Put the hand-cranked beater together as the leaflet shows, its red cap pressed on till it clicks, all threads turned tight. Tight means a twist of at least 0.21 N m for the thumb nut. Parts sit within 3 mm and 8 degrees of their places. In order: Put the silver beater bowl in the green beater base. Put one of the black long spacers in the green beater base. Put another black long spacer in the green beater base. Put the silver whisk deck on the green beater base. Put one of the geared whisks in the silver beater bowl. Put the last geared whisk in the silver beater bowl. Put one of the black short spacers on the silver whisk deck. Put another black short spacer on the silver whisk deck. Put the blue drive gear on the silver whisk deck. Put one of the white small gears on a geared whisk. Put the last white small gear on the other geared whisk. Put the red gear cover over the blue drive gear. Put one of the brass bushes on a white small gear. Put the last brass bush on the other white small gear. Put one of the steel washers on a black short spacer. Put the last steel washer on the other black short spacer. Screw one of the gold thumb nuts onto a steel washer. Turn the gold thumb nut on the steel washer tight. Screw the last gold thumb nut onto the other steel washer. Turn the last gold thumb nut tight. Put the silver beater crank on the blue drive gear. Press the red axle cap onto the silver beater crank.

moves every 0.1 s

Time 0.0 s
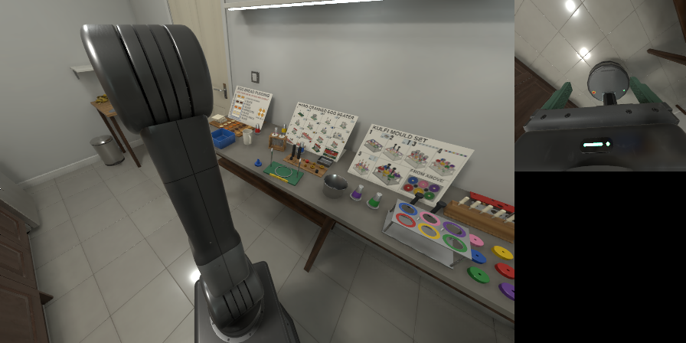C541 R441614382500600500596500528110e473513306

hold
R500500499 B504500495
B514500481
B527500464
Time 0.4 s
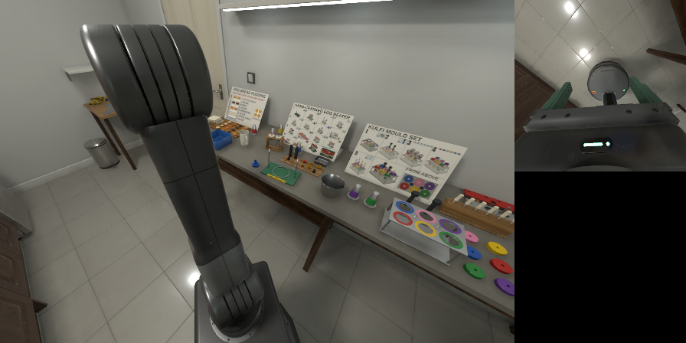C541 R440613382500600500596500528110e472513305

R500501503 B538499450
B545499440
B547498436
B545498439
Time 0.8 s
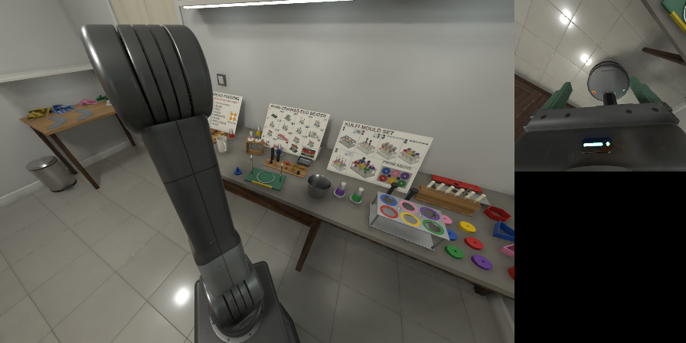C541 R441614382500600500596500528110e473513303

B539499447
B530499460
B517500476
B508501489
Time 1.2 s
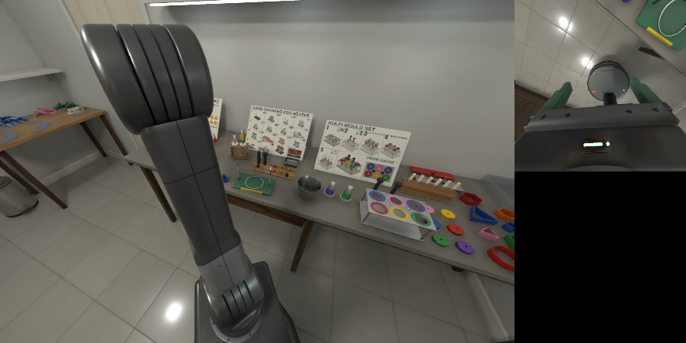C541 R441614381500600500596500528110e473513304

B511504485
B523507469
B535511452
B543513442
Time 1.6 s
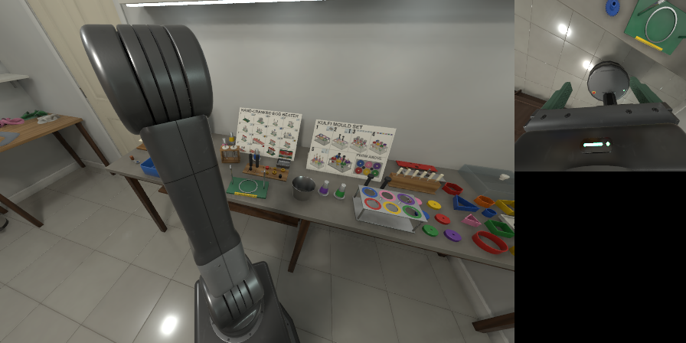C541 R440614382500600500596500528110e473513304

B547514437
B546513438
B540512445
B531509458
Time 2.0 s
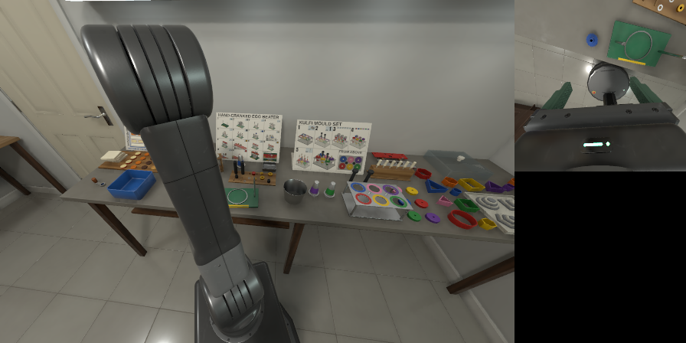C541 R441614382500600500596500528110e473513305

B518505475
B508503489
B508506486
B518514470
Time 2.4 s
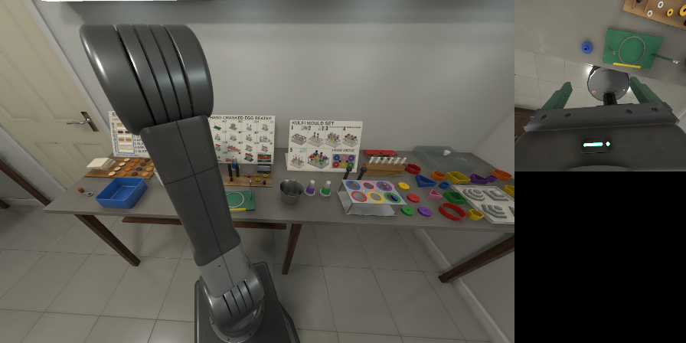C541 R440613382500600500596500528110e472513305

B529521453
B537525443
B541527437
B540526437
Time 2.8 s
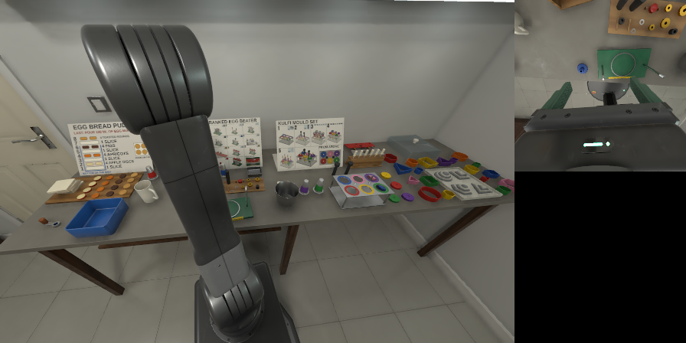C541 R441614382500600500596500528110e474513304

B535523444
B527518457
B517512473
hold
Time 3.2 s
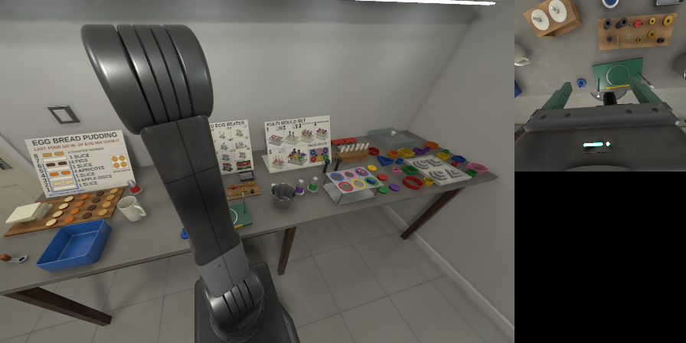C541 R441614381500600500596500528110e474513305

hold
hold
hold
hold
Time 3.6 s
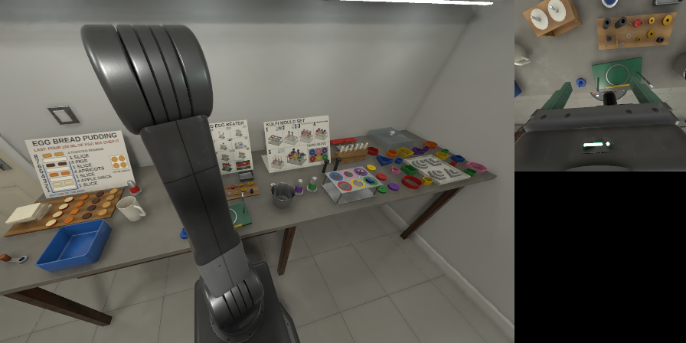C541 R441614382500600500596500528110e473513306

hold
hold
R507498500500500500460
R516497501500500499460
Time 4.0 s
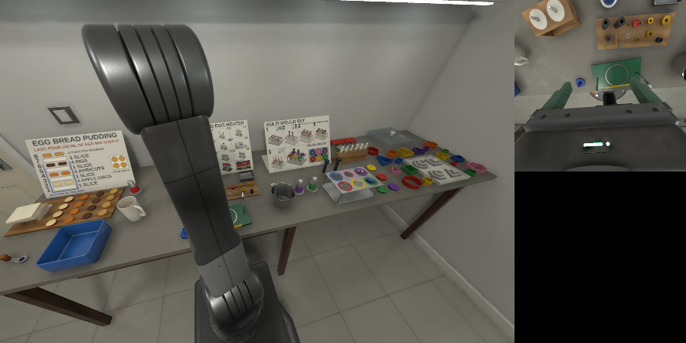C541 R443614382500600500596500528110e473513306

R531497502501500498460
R544498503501500498460
R552498504501500497460
R554499505501500497460
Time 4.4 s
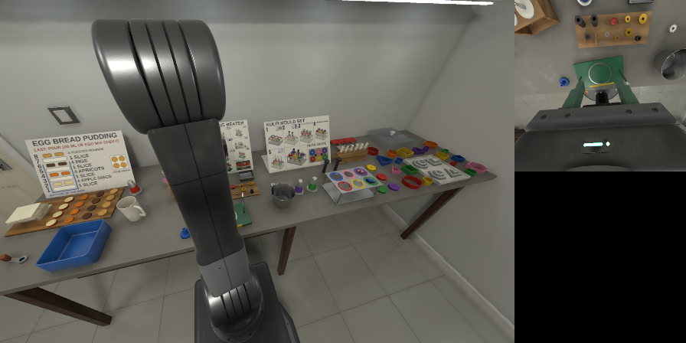C541 R461613384504600501596496528049e477512303

R554500505501500497467
R555500504501500496500
R555500504501500496500
R555501505501500496500
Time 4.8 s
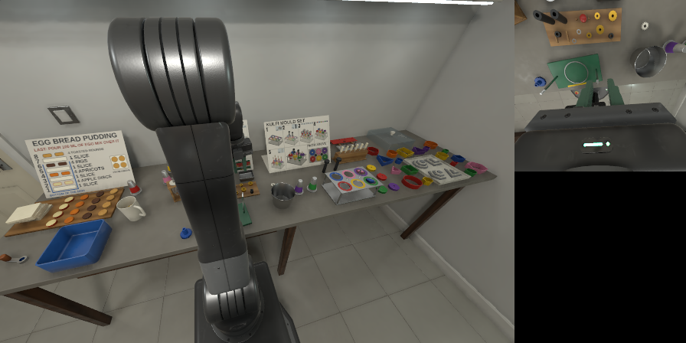C541 R485613387508600502596492528027e482512303

R555506505501500496500
R553512505501500496500
R548521504
R541530503501500497500
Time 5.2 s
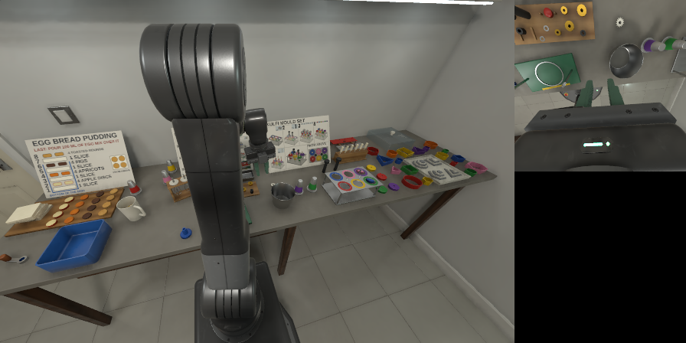C541 R505618389511599503595488528027e485513309

R530537503
R519539502500500498500
R509531500
R503520499
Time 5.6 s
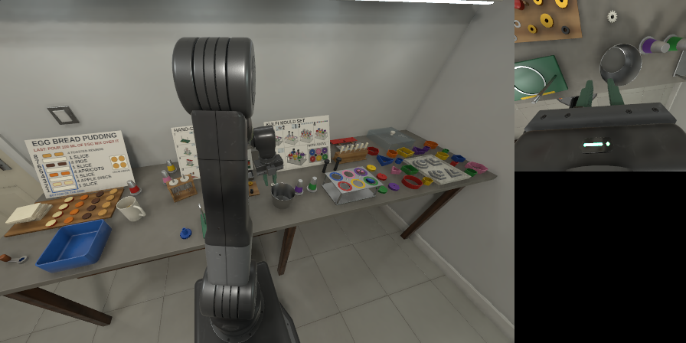C541 R514634390513599503595486528027e487516320

R500509499501500499500
R500503499
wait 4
R499499499
hold
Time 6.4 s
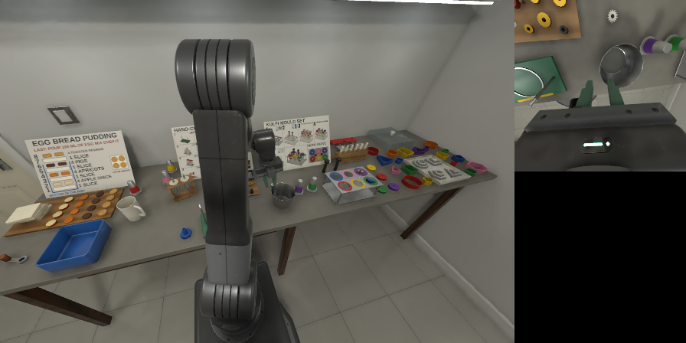C541 R514636390514599504595485528027e487516322

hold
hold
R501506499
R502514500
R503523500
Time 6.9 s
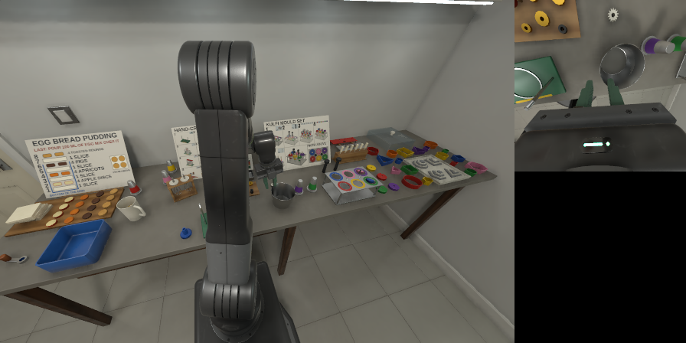C541 R515639390514599504595485528027e487517324

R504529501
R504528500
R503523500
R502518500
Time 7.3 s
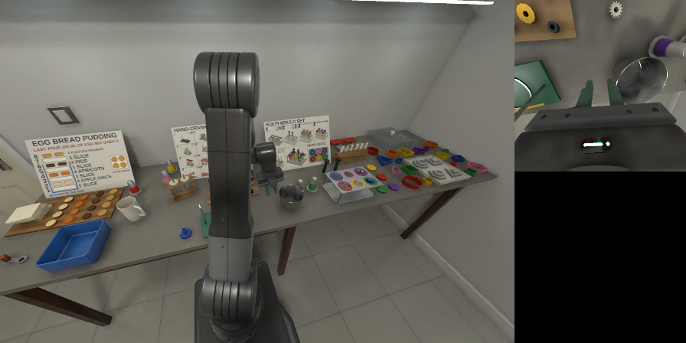C541 R516651390514599504595485528027e489521334

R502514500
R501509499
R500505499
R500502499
